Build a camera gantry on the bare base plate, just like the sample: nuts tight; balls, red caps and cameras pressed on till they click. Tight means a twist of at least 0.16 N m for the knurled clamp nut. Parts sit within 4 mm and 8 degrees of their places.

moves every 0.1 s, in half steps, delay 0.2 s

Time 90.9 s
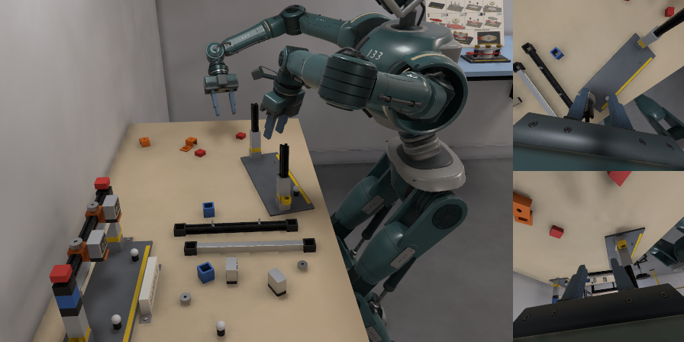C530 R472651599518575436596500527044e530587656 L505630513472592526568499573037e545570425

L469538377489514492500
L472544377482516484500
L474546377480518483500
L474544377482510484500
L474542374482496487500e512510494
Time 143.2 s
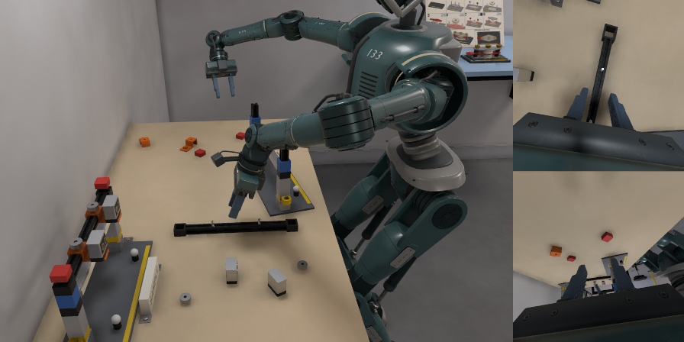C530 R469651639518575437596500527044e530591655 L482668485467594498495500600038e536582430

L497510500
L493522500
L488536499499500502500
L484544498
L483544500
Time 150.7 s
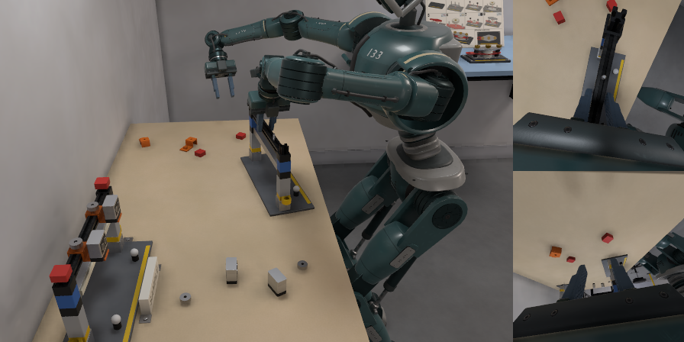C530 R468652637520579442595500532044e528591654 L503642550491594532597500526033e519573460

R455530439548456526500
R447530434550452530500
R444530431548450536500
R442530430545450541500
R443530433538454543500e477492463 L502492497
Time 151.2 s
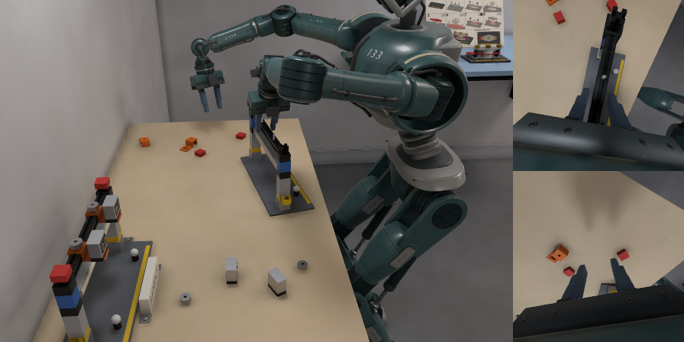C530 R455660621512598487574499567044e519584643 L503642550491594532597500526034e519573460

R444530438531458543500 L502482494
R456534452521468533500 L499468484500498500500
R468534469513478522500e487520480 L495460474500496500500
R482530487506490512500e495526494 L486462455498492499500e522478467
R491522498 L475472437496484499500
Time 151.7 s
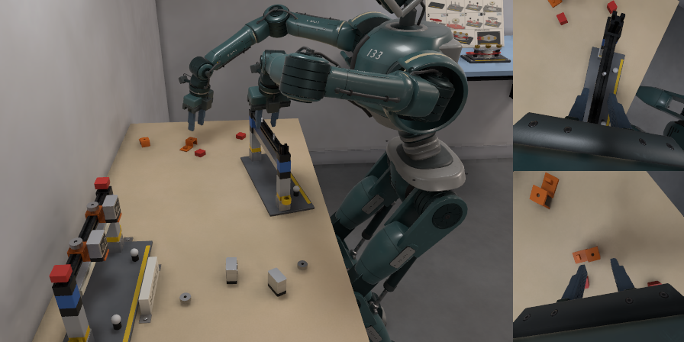C530 R443669606480597511547499588044e514584634 L503636546491594532596500527034e521570456

R495510504 L467490413492476497500
L464504394491470496500
R500500500 L468512382491468496500
L479514377492466494500
L490514376492466494500e556508432
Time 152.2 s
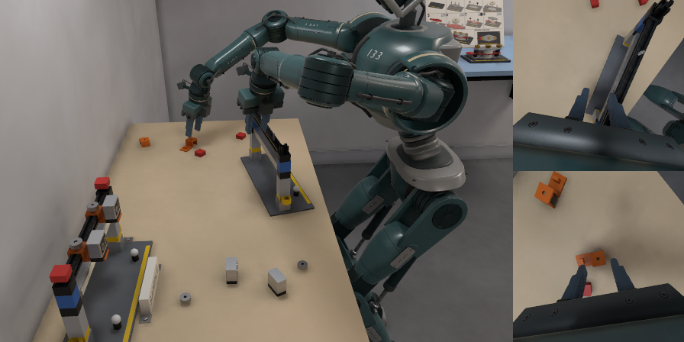C530 R442672606478597511546500589044e513587633 L495634522487596524588500548034e530569441

L496514378492466494500e559504437
L506514390492470494500e558506446
L515512406492474494500
L514508434494482495500
L511504458497490498500
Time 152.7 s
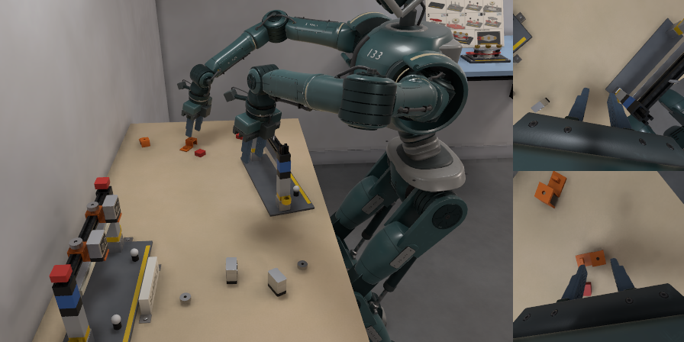C530 R442672606478597511546500589044e513587633 L495637492487598514570499571034e545571424

L507502480498494499500
hold
L500500500
hold
hold
R497506500
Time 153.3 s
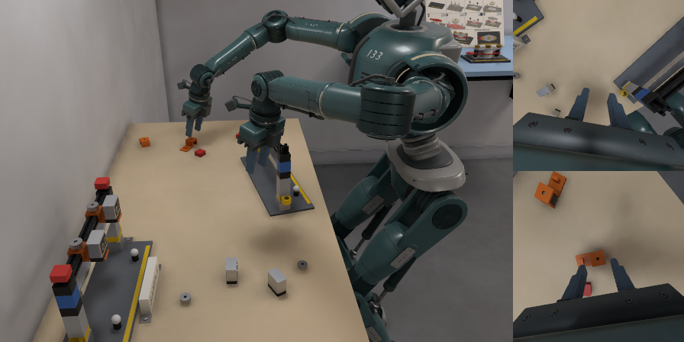C530 R442672606478597511546500589044e513587633 L497638486487598512566500575034e549572421

R494516501
R492526504
R490532503499500502500
R490532503
R492530504
R495520504
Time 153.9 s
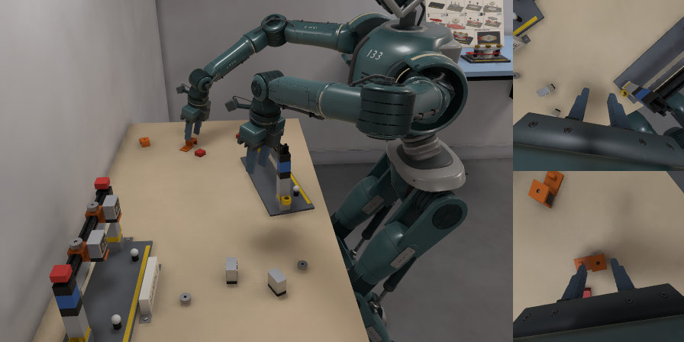C530 R440677607478597511546501589044e512592631 L497638486487598512566500575034e549572421

R498512503
R499506502
hold
hold
R500500500500500500460
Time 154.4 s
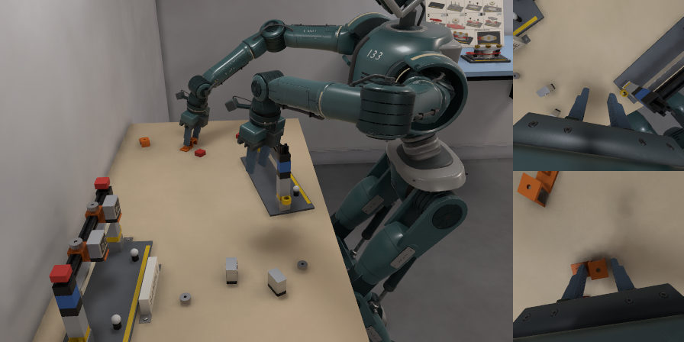C530 R439682607478597511547501589044e512594630 L497638486487598512566500575034e549572421

R500500500500500500460
R500500500500500500460
R500500500500500500466
hold
hold
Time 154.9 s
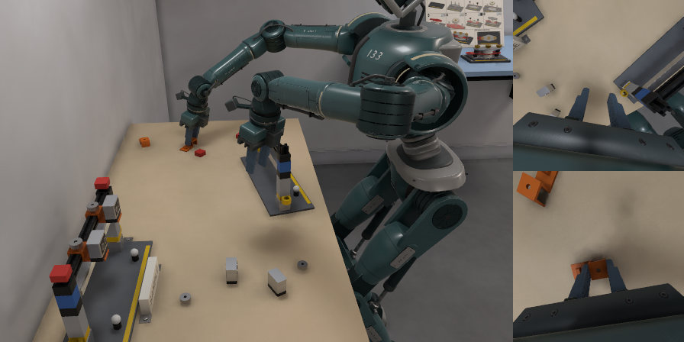C530 R439682607478597511546501589028e512594630 L497638486487598512566500575034e549572421

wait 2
R500490500
R501478498
R506458492502496501500
R512438484503488500500
R522416474501478498500
R532402464502470497500
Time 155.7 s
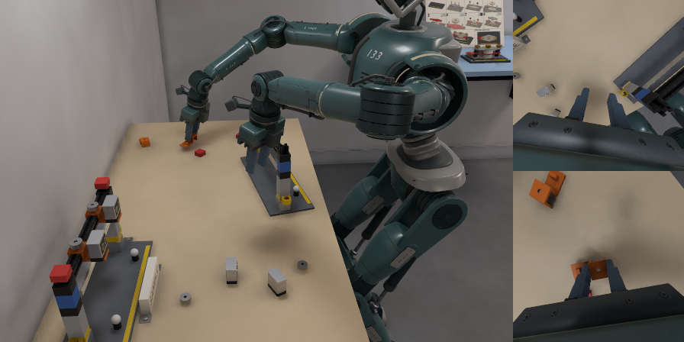C530 R440673606477597511543500590028e513589633 L497638486487598512566500575034e549572421

R541394455504462498500
R544390451504458498500e525436521
R545388449502458497500e524440515
R545388446502456497500e523444509
R547396443504454498500
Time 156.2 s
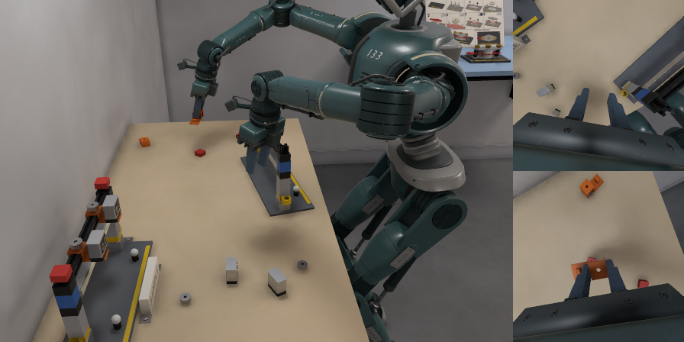C530 R449648596475597506514497599028e518576638 L497638486487598512566500575034e549572421

R551406441506452499500
R559428434504446501500
R566452424504438501500
R572476416504430501500
R578492408504426501500
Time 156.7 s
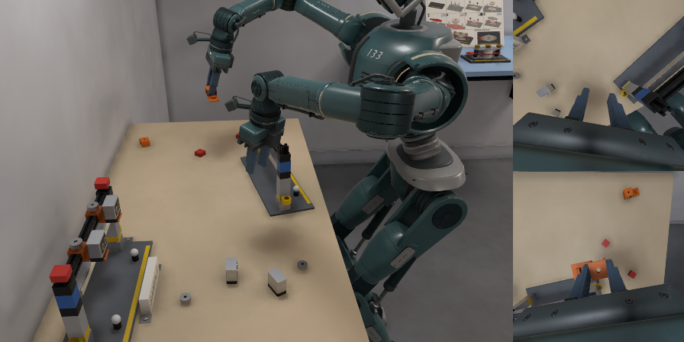C530 R465622577473596497461493592028e524562640 L497638486487598512566500575034e549572421

R581500408505424504500e493490480
R583502407505422504500
R583500407502424504500
R583502407502424504500
R582502409502424504500
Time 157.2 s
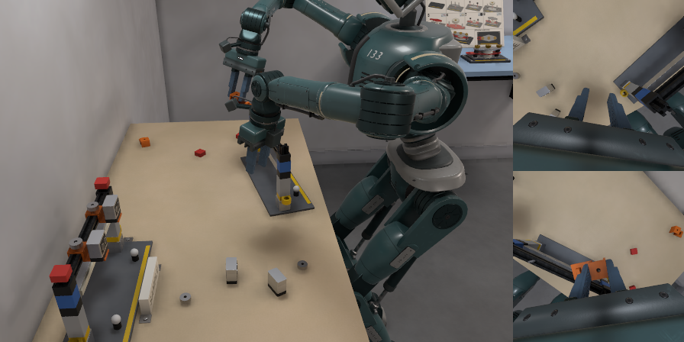C530 R487621553477596483411487544028e521560634 L497638486487598512566500575034e549572421

R581504411501426506500
R571516421499434504500e477504451
R559530437499446502500
R538542459499464502500
R522548477499480502500
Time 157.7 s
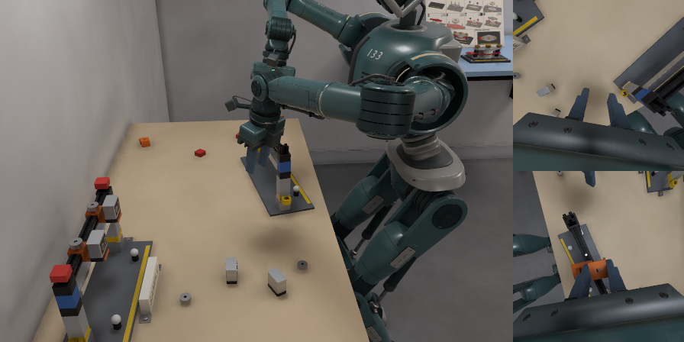C530 R508625531488595472403483482028e515562621 L497638486487598512566500575034e549572421

R509538492
R501524498
R500512500
hold
R500500500
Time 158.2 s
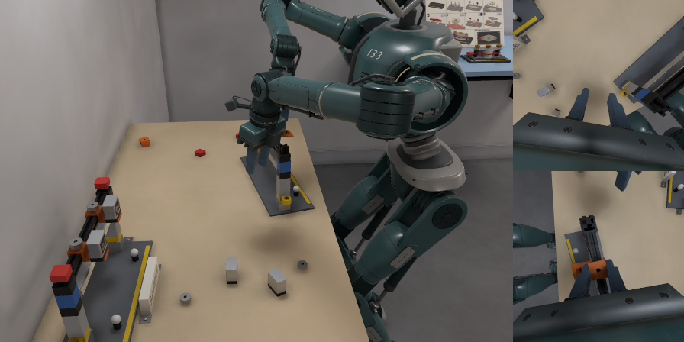C530 R510633528490595471405482474028e512566618 L497638486487598512566500575034e549572421

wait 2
R499502502
R500506503
R502508504498498499500
R502510504
R502510504
R500512503
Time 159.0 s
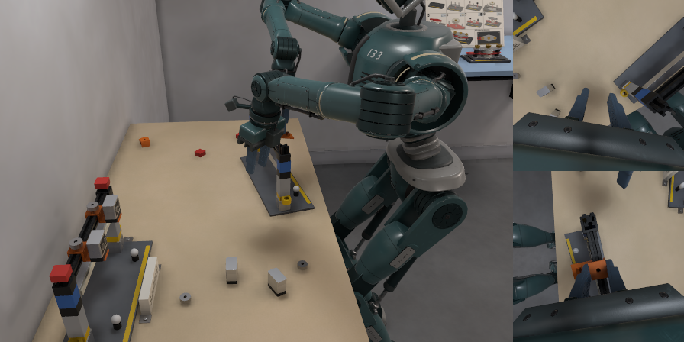C530 R511634529491595470405482474028e512567619 L497638486487598512566500575034e549572421

R497510500
R496504499
R494502498501500496500
R497502498505500484500
R498504499505500476500
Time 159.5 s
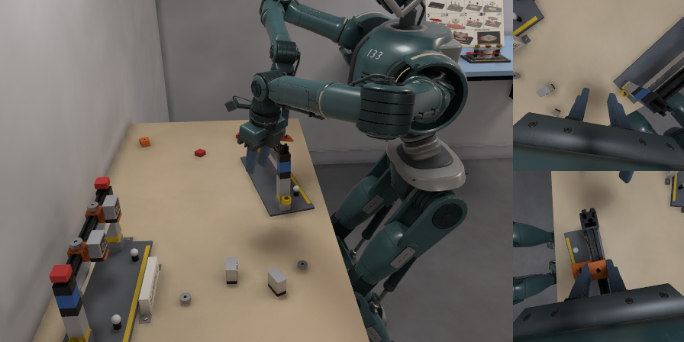C530 R510637529491595470405483473028e511568619 L497638486487598512566500575034e549572421

R498506499505500476500
R500508500505500484500
R500508500503500492500
R500510500
R500512500
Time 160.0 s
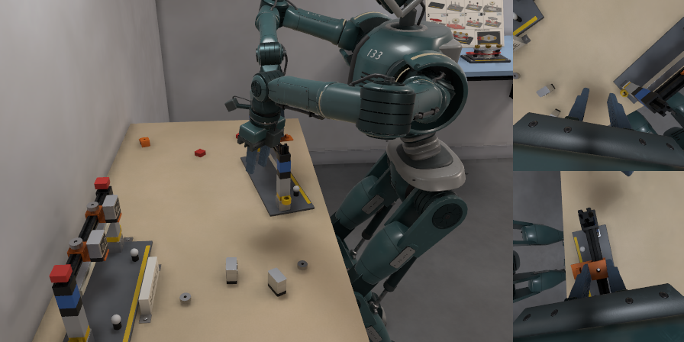C530 R510638529508596474404501473028e510573617 L497638486487598512566500575034e549572421

R500512500
R502510501
R502510501
R500512500
R501510498
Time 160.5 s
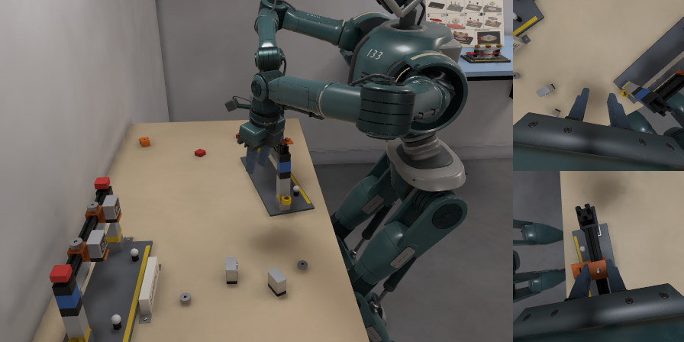C530 R510641529508596474404501473028e509574616 L497638486487598512566500575034e549572421

hold
R500500500
hold
hold
hold
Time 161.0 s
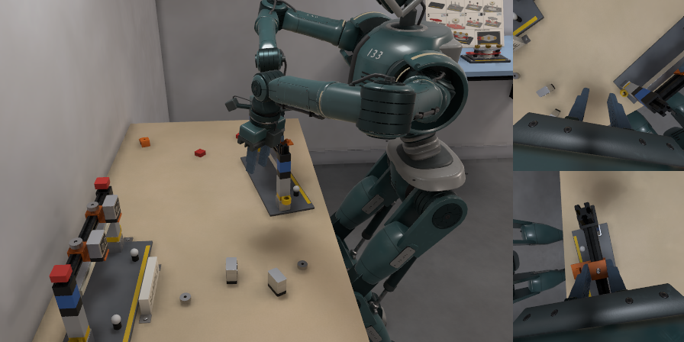C530 R510641529508596475404501473028e509574616 L497638486487598512566500575034e549572421

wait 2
R500500500500500500515 L500488500
L500476500
L500468500
L500464500
L500466500
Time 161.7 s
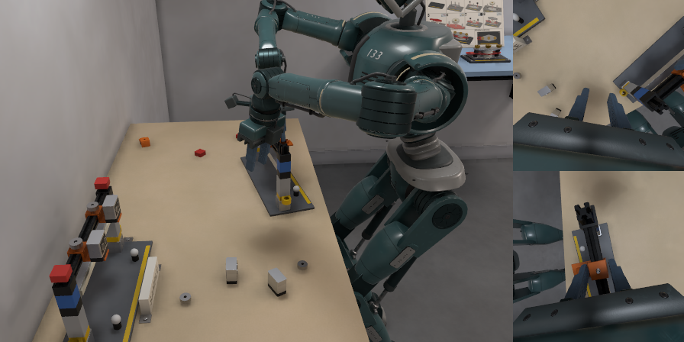C530 R510641529508596474404501473043e509574616 L497635486487598512566500575034e550571421

L500474500
L500484500
hold
R499492502
R498480506
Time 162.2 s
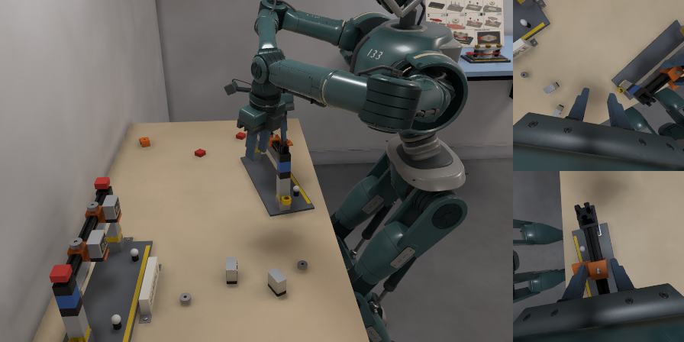C530 R510641529508596474404501473043e509574616 L497628486487598512566500575034e550569421

R491464516
R483454527
R467450545
R452450562
R437456578
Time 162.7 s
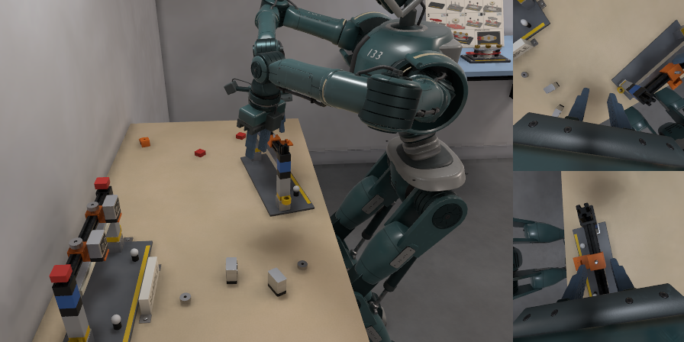C530 R507633533508596474404501473043e512571623 L497628486487598512566500575034e550569421

R427464588
R423474594
R421482596e524506545
R420490595e520508537
R419496597e514512528
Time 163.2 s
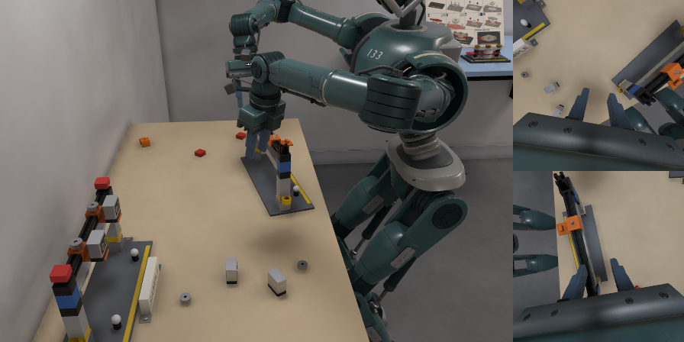C530 R489623555508596474404501473043e518573638 L497628486487598512566500575034e550569421

R417502598e509514519
R417502598e504512511
R420502598e497510500
R421502596e492508491
R426502587
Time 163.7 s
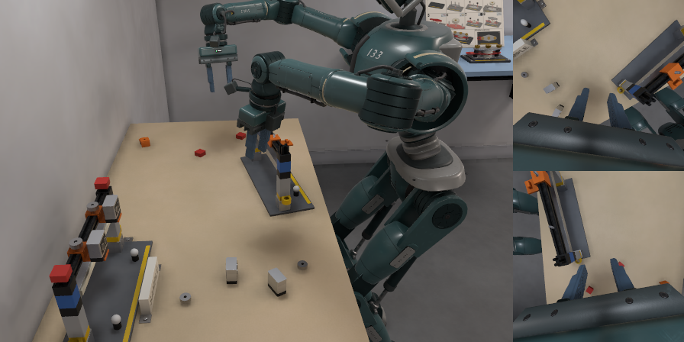C530 R466622582508596474404501473043e521576643 L497628486487598512566500575034e550569421

R435502574 L500500500
R454500553
R471500533
R485500514
hold
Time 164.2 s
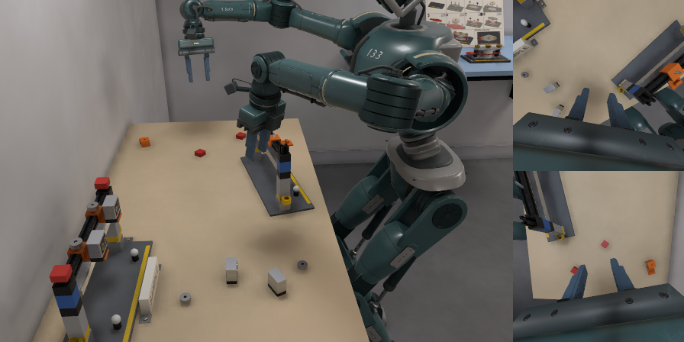C530 R450622601508596474404501473043e517578637 L497628486487598512566500575034e550569421

R500500500
hold
R500500500 B500500499
B500499492
B501496480
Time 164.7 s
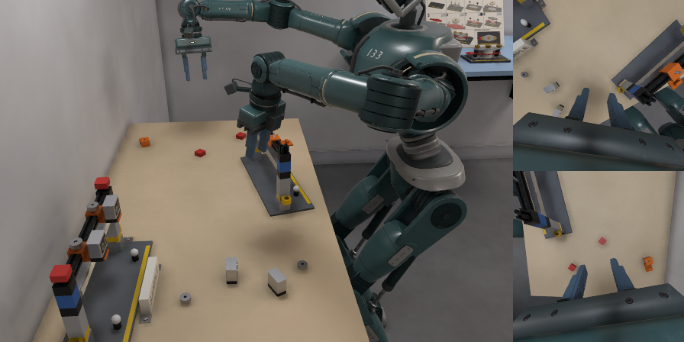C530 R449623603507596474404500473043e517578637 L497628486487598512566500575034e550569421

B502493465
B502490451
B502488440
B503487433
B503486428
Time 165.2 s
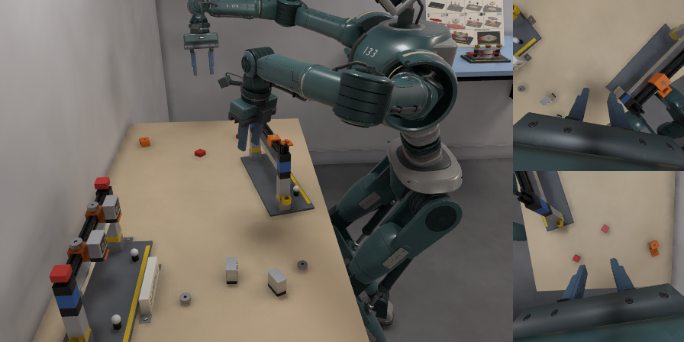C530 R456623623504596474401500485043e530577652 L490628502489598513575500567034e532569434

B503486427
B503486429
B502487434
B502488441
B502491452
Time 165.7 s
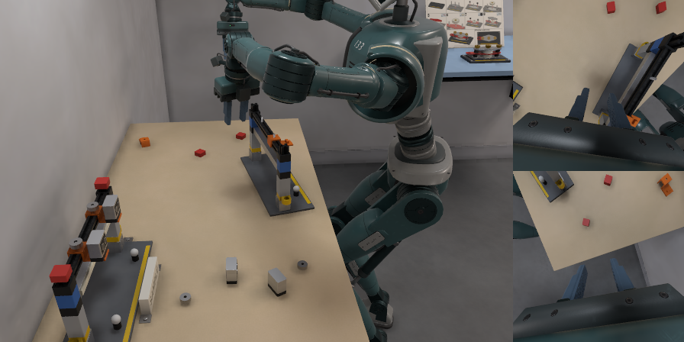C530 R481623666497596473401500512043e560578674 L482628540493599515590500544034e505569462

B502493466
B501496480
B500499491
B501499489
B504497476
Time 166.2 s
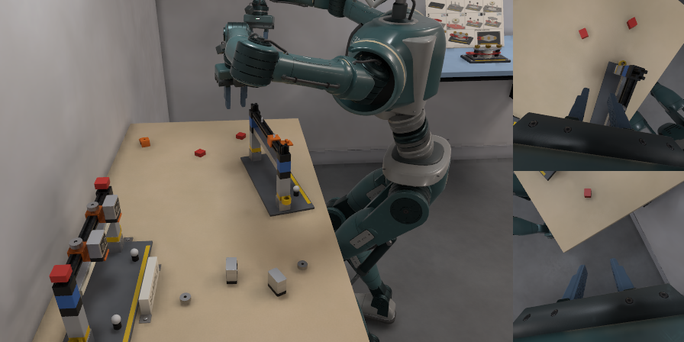C530 R498623685493596474403500525043e575578680 L482628560495599516595500532034e495569477

B506494460
B507492448
B508490438
B509490431
B510489427
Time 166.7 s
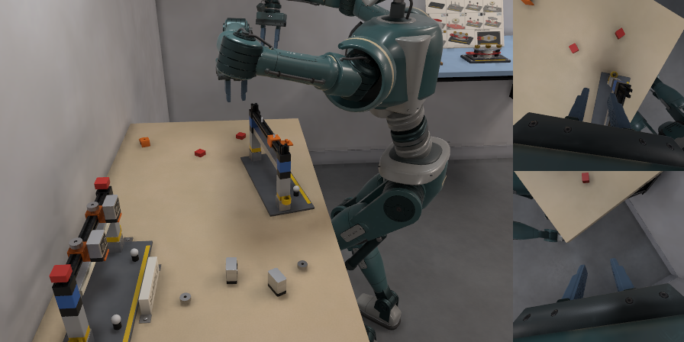C530 R515623700490596475407500538043e593578687 L482628579497598517598500519034e483569498

B510489427
B509489430
B508491436
B507492445
B506494456
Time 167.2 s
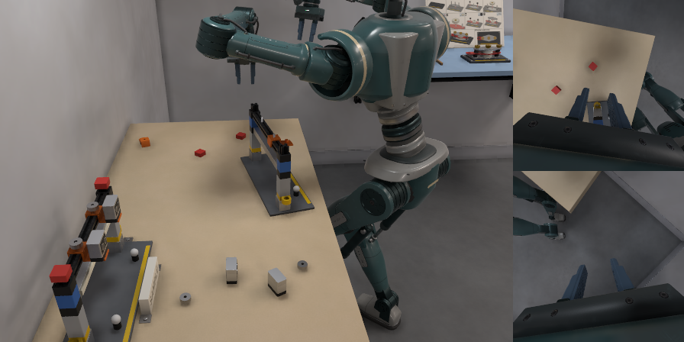C530 R551623723484596478419500559043e620578691 L489628613501599517600500495034e471569531

B504496470
B502498485
hold
hold
hold
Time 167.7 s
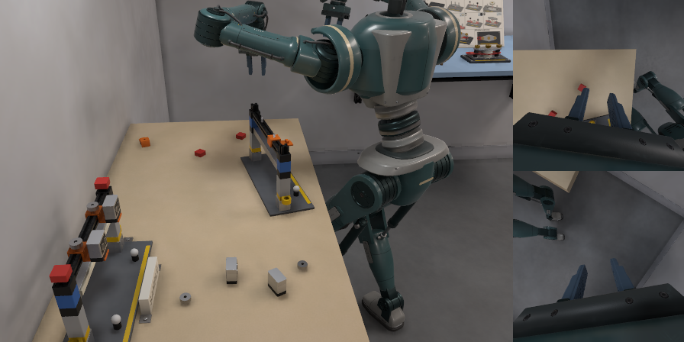C530 R574623732481596481429500570043e638578690 L497628632503599517598500480034e468569553

hold
L497500500500498500500
L485506496503490500500
L469514495503480500508
L443526490506462499500
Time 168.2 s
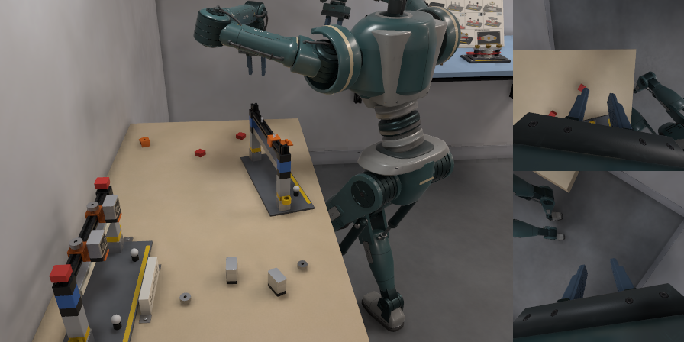C530 R574623732481596481428500570043e638578690 L497628632503598517598500482034e468570552

L416534485510444500500
L397542481512432501500
L385546480512426504500
L382548478511422506500e501522466
L381546476510420507500e500518480
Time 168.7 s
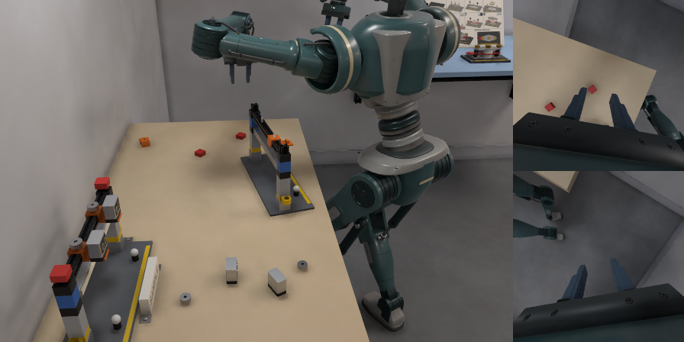C530 R574622732481596481428500570043e638578690 L476637628493597524596500528042e467577541

L381546476510422510500e499516492
L382548475510422510500e498512503
L381548472507422510500
L381546472506422512500
L383546470502422514500
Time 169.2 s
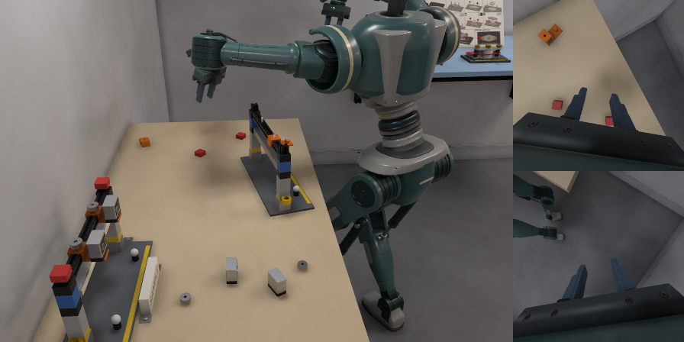C530 R574623732481596481428500570043e638577690 L445650622469593519552500585042e466581539

L385546470502422514500
L391546472500428513500e496514572
L400546473499434512500
L420542481497450510500
L442540484498466506500
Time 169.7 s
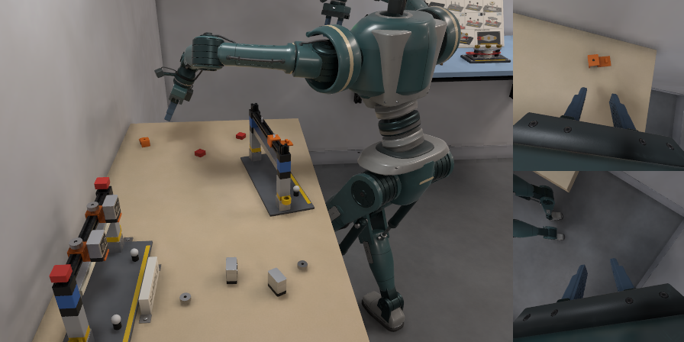C530 R574623732481596481428500570043e638577690 L414662613454589492484501599042e465586555

L466530492500484503500
L485520496
L496510499499500502500
hold
L500500503500500500500
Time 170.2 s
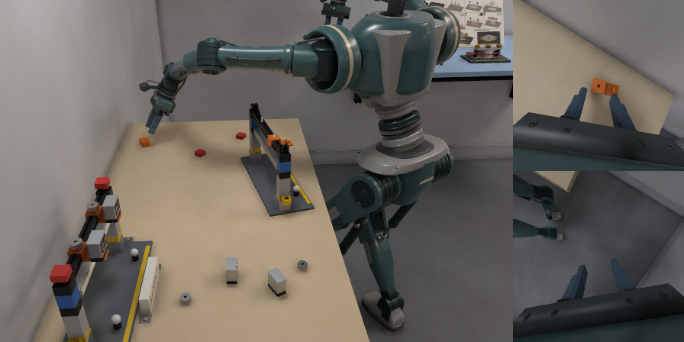C530 R574623732481596481428500570043e638577690 L402671609454587481463501593042e466592564

hold
hold
hold
L497508498
L491516496
L486526495
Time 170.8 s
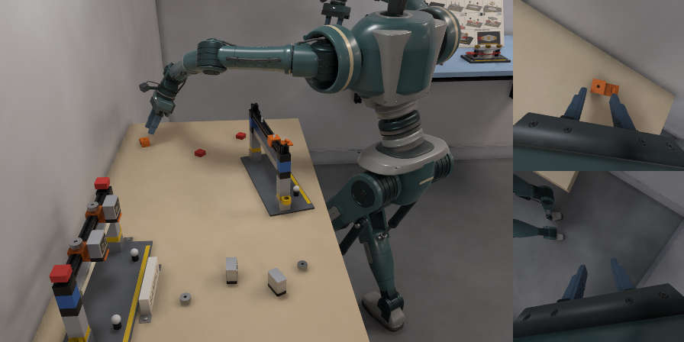C530 R574623732481596481428500570043e638577690 L402671610454586481463501593042e466592564

L483532493
L483534493
L485528494
L490520497
L494512498
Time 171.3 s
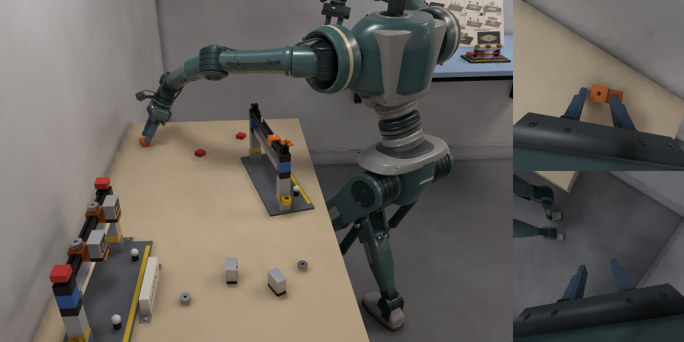C530 R574623732481596481428500570043e638577690 L398679608454587481463501593042e467598567

L496506499
hold
hold
L500498500502500501460
L500498500502500501460
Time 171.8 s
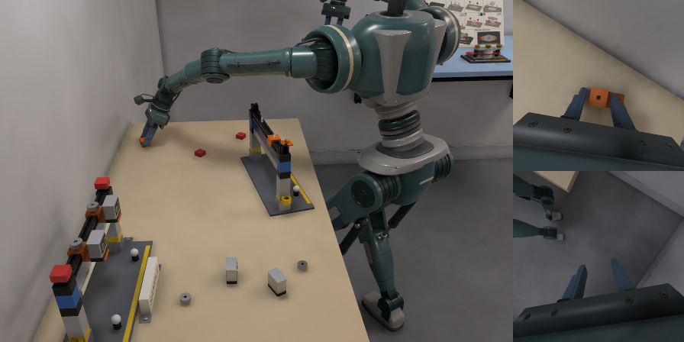C530 R574623732481596481428500570043e638577690 L397681608454587481463501593042e467600568

L500500497500500500462
hold
hold
L500502500
hold
hold
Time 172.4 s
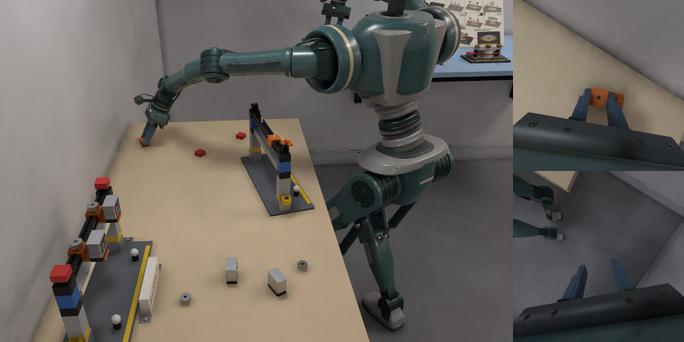C530 R574623732481596481428500570043e638577690 L397681607453586481463500593028e467599568

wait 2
L500492500
L504480501
L520464503
L544454505
L578452505
L604456507
L613460509e497476458
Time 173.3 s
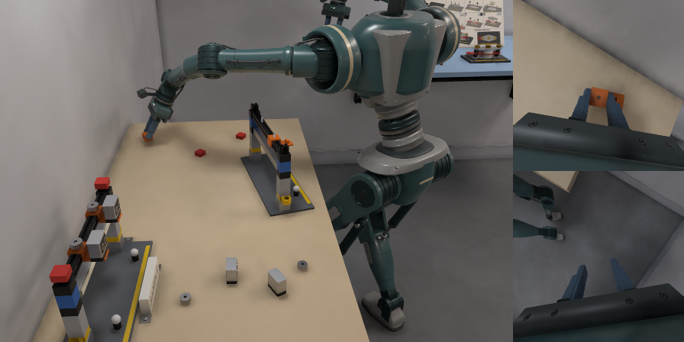C530 R574623732481596481428500570043e638577690 L404672608453586482464500593028e465591560

L607466510
L584476507
L554486505
L526494502
hold
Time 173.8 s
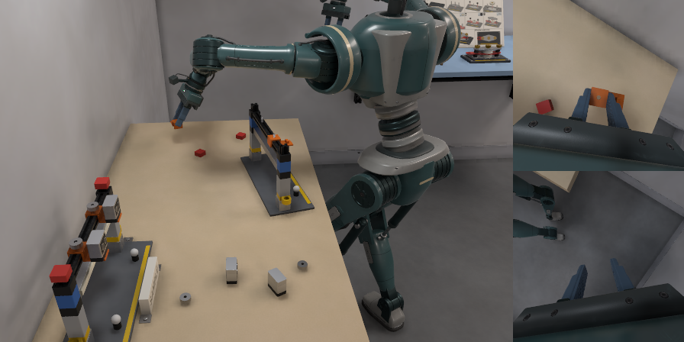C530 R574623732481596481428500570043e638578690 L430663610453586482464500593028e465586552

hold
hold
B499501504
B497503514
B494506528
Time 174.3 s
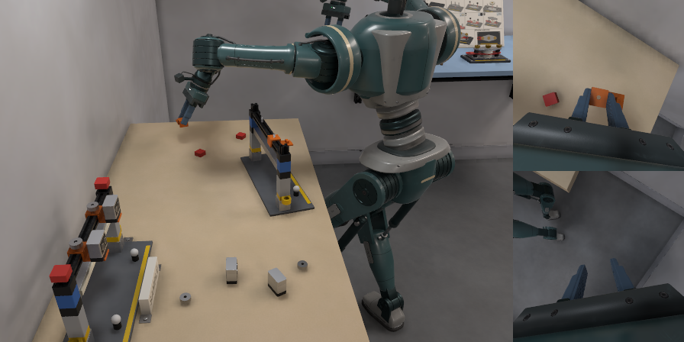C530 R573623732481596480428500570043e637578690 L432663610453586481463500593028e465586552

B490509542
L498502499501500498500 B487512555
L500500500 B485513564
B484514570
B483515573
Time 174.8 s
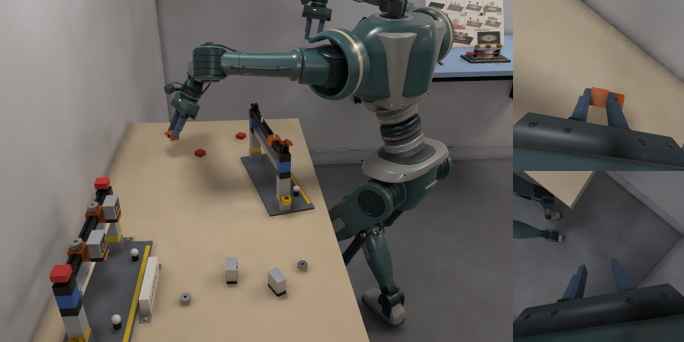C530 R546623718485596478418500557043e616578688 L426663574458587474448500585028e469586522

B483515572
B484514568
B486513562
B488511553
L500500500 B491508540
